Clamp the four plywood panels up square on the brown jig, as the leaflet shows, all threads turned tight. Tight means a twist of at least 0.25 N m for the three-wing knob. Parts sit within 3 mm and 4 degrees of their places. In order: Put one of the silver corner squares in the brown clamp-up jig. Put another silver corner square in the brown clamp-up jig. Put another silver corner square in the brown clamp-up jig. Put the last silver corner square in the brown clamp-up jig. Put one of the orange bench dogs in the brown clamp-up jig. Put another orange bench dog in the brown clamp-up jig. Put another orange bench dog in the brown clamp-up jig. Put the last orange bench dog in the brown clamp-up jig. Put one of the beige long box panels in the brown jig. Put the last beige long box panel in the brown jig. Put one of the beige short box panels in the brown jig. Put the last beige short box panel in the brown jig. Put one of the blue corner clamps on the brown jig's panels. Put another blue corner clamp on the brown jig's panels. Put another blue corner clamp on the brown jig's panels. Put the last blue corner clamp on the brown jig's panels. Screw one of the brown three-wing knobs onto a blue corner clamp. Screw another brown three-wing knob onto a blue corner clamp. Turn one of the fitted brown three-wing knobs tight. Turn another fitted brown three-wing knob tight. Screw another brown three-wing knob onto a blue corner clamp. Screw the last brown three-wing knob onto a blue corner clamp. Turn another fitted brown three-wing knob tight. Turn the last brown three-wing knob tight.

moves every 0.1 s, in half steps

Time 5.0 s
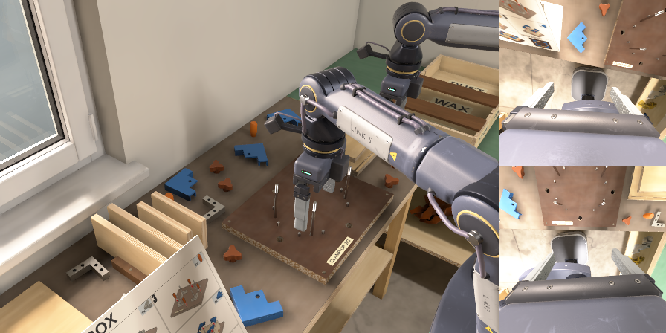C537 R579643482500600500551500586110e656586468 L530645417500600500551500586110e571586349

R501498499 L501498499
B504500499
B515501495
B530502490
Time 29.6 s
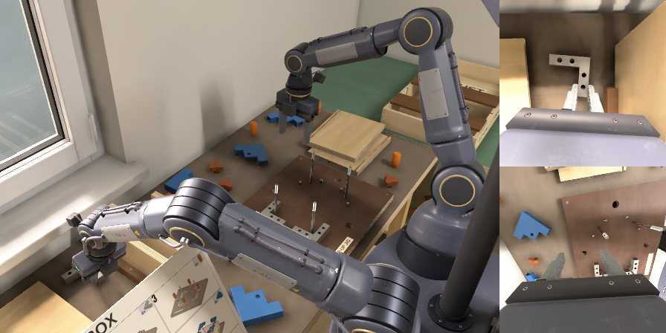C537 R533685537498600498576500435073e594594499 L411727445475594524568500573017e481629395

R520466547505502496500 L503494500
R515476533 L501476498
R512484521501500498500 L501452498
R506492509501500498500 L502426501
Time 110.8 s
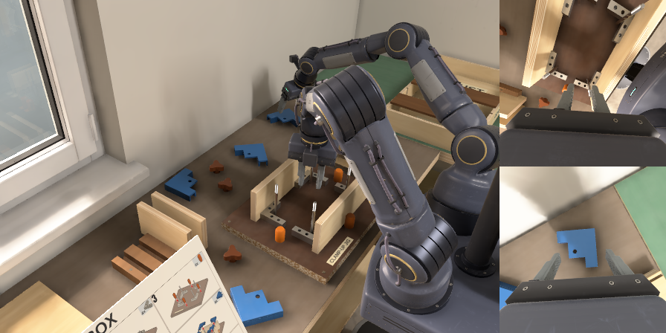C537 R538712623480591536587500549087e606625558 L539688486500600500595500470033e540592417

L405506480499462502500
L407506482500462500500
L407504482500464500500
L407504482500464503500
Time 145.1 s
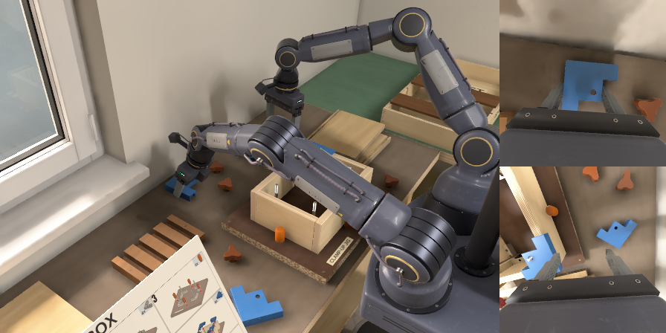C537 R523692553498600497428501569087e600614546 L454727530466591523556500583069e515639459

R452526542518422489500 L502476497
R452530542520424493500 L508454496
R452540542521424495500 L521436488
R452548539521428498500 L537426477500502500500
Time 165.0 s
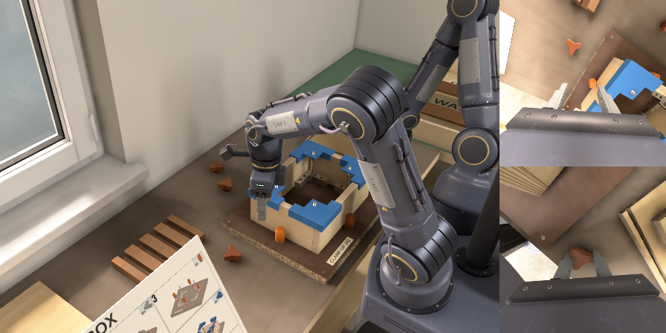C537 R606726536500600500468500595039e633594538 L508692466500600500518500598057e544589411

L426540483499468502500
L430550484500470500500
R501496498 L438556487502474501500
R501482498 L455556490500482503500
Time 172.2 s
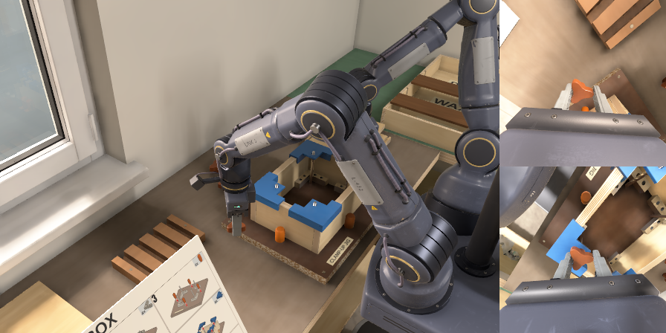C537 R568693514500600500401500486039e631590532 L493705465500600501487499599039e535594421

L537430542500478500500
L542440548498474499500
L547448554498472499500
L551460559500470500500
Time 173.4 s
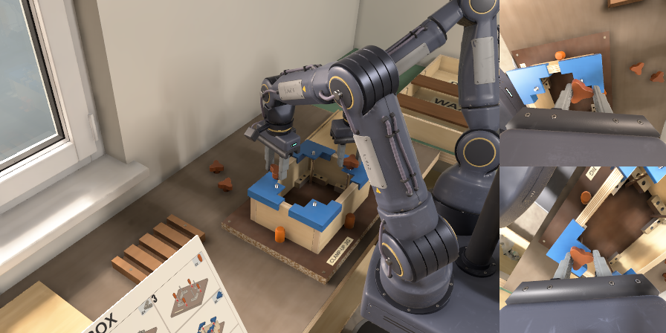C537 R568693514500600500401500486039e631590531 L518687495500600500439500579039e548590433

hold
L500498500500498500500
hold
hold
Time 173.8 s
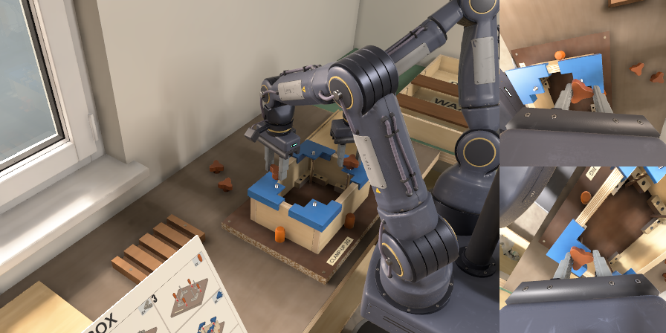C537 R568693514500600500401500486039e631590531 L518687495500600500438500578039e547590433

L503502500
L503506500
L502508501
L502508501503500500500
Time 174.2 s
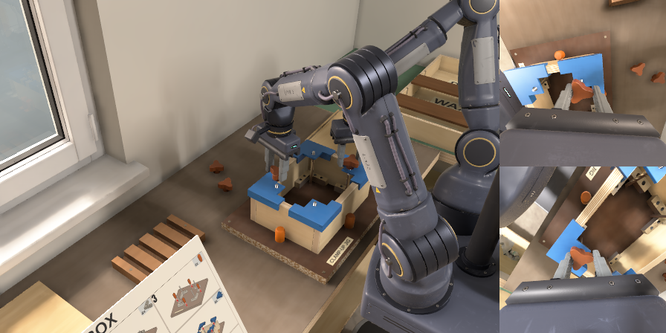C537 R568693514500600500401500486039e631590531 L518688495500600499438500579039e547590434

L502508501
L503508500
L503510500
L501510498
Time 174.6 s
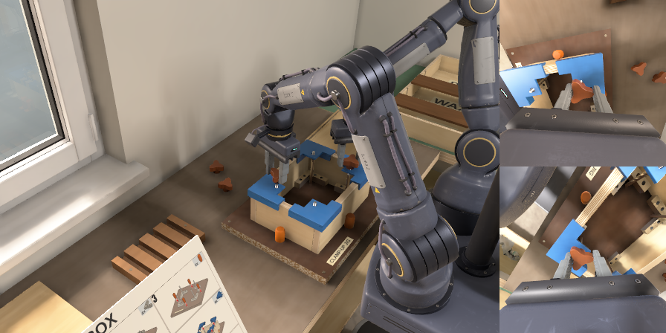C537 R568693514500600500401500486039e631590532 L518690496500600501438499579039e547591435

L501510498
L501508498
L501508498
L501508498
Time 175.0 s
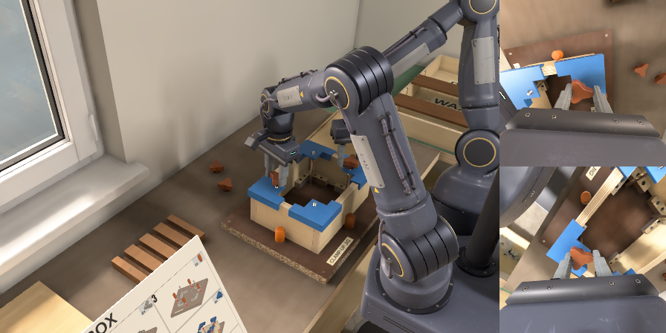C537 R568693514500600500401500486039e631590531 L518692495500600501438500579039e546591435

L503506500
hold
L503502500
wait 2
R502500501502544501500 L504502501499546502500e485506494
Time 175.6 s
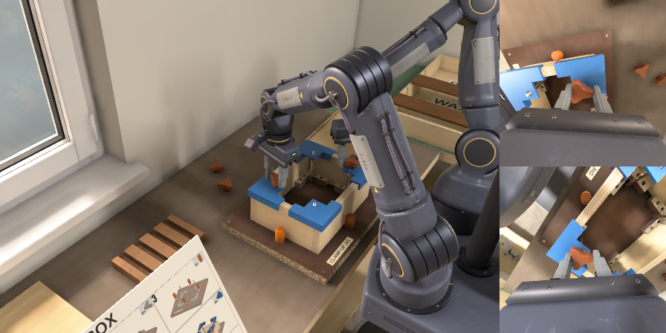C537 R568693514500600500401500490039e630590532 L518693495500600500442500581039e546591436

R502500504503588500500 L506502502499592502500
R502500504501604498500 L507502500500608500500
R504500505500604500500 L508502499500610500500
R505500504500604500500 L508502499500610500500
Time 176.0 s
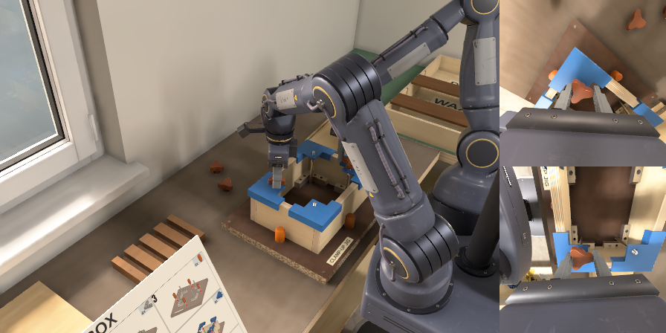C537 R568693514500600500421500562039e630589528 L519693496500600500517500599039e541593433

R505500504501606498500 L507502498500612500500
R506500502501604498500 L508502496500612500500
R506500502500602500500 L506502495500610500500
R507500500500602500500 L505502494500610500500
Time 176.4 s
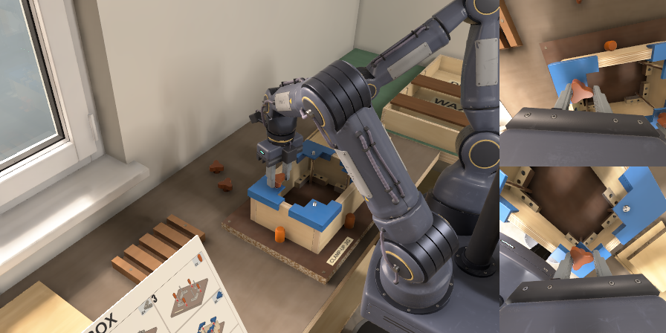C537 R569693515500600500479500598039e631587525 L520693495500600500579500561039e536595429

R506500499501602498500 L505502494500610500500
R506500499501602498500 L502502494500610500500
R507500498500606500500 L502502494500612500500
R505500496500602500500 L499502494500608500500e472518484
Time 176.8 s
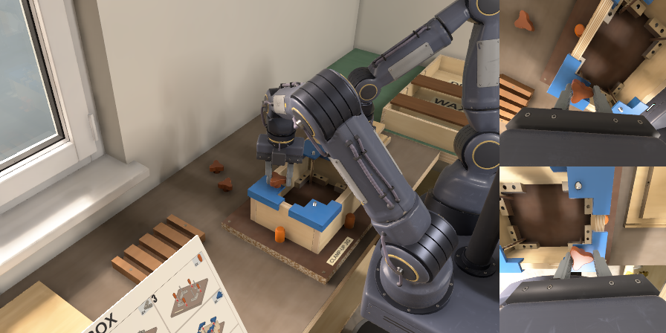C537 R570693515500600500554500584039e631586522 L520693494500600500599500484039e532597426

R505500496500604500500 L499502494500612500500
R504500495500604500500 L498502496500610500500
R504500495500604500500 L498502496500610500500
R501500496500602500500 L497502498500610500500
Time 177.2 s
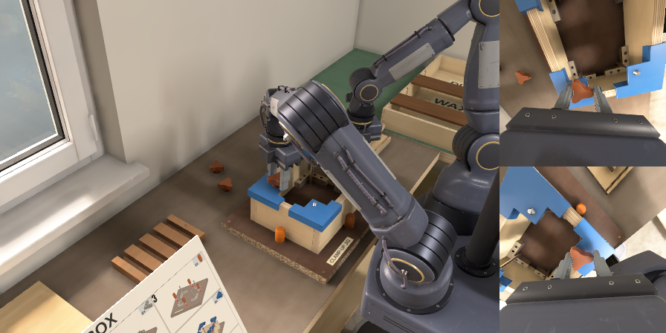C537 R570693514500600499599500510039e631585518 L519693493500600500545500411039e527601423

R501500496500602500500 L497502498500610500500
R501500496500602500500 L496502499500608500500
R501500496500602500500 L497502500500608500500
R498500496500604500500 L496502502500612500500e469530492
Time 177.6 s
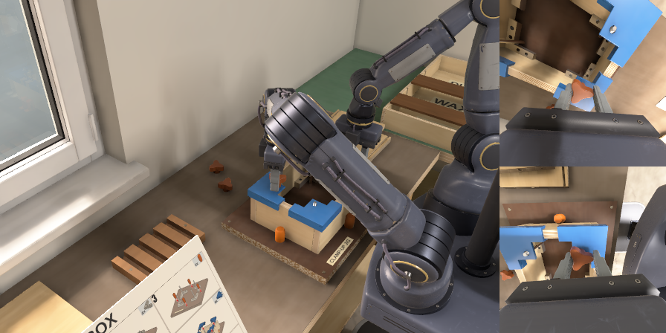C537 R570693513500600499578500437039e630584514 L518693493500600500465500406039e522605421

R498500496500604500500 L498502503500612500500
R497500498500602500500 L498502503500610500500
R497500498500594500500 L499502504500602500500
R498500499500560500500 L500502503500566500500
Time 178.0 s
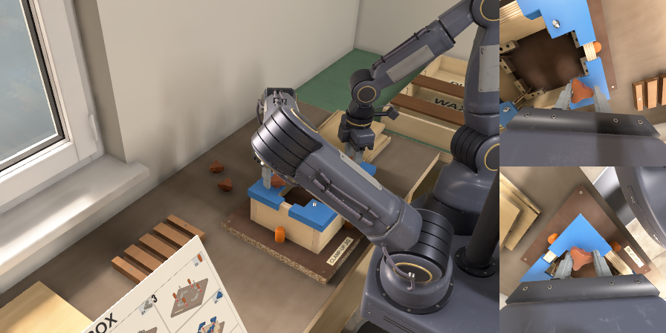C537 R569693513499600500523500403039e629583510 L518693494500600500413500451039e516611420

R500500500500520500500
L502502501500504500500
hold
R501500498500500500500
hold
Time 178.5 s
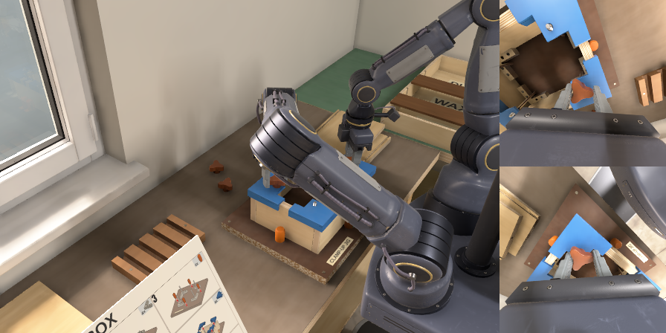C537 R569693512499600500514500401039e629583510 L518693494500600500408500460039e516611419

L503498500
hold
hold
hold
R501500498500500500529 L502498501500500500529
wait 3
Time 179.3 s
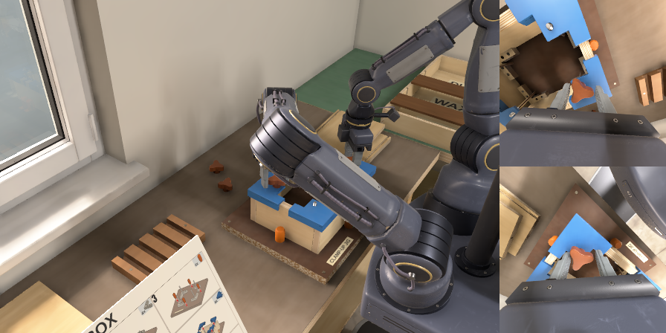C537 R569693512499600500514500401056e629583510 L518693494500600500408500460055e516611419

L501500498
R503498500
R503498500500498500500 L501500498500496500500
R504498501500462500500 L502500497500462500500
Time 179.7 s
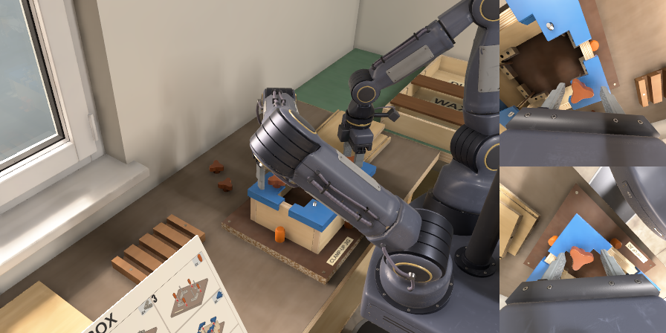C537 R569693512500600500519500402068e629583510 L517694494500600500410500455068e516611419

R506500502501414498500 L504502498500416500500
R506500502501392498500 L507500498500392500500
R506500502500386500500 L505500496502386501500
R505500504500384500500 L505498496502386501500
